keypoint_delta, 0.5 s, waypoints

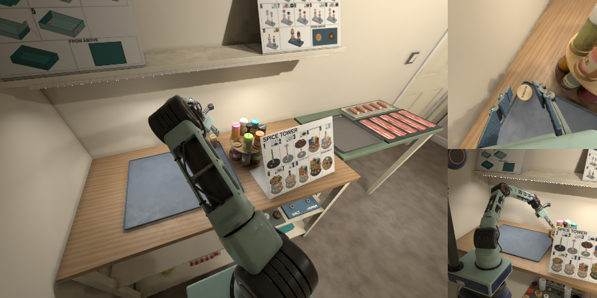R -66 593 790, 29 82 50, 87 0 -50, 54. Base. Head -20 43. Camera 1577, 0 68 74, 100 0 0

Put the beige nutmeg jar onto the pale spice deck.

R499539499500499500500499500 B500500500 E500500
